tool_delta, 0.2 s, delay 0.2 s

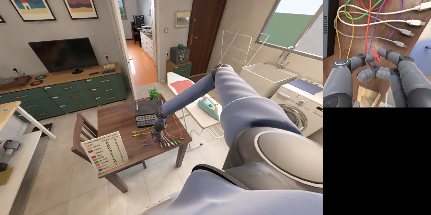R -60 904 541, -16 97 15, 53 22 -82, 0, tips 0 -17 167, 15 8 175, -15 -25 119. Base. Camera 1730, 0 69 72, 100 0 0

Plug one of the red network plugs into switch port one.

R482474507538467523500t500505498i500489495m500500500
